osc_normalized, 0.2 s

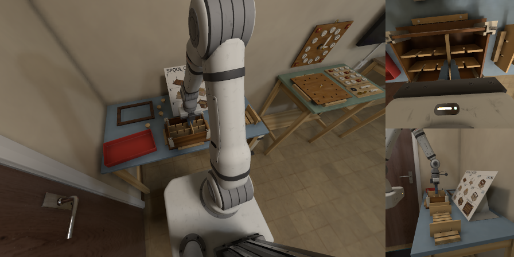R 457 22 96, -1 0 -100, 0 -100 0, 4. Base. Camera -7 132 738, 54 -15 -83, -26 -97 0

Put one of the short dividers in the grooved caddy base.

[0.001, 0.000, -0.076, 0.000, 0.000, 0.000, 1.00, 0.000, 0.000, 0.000]
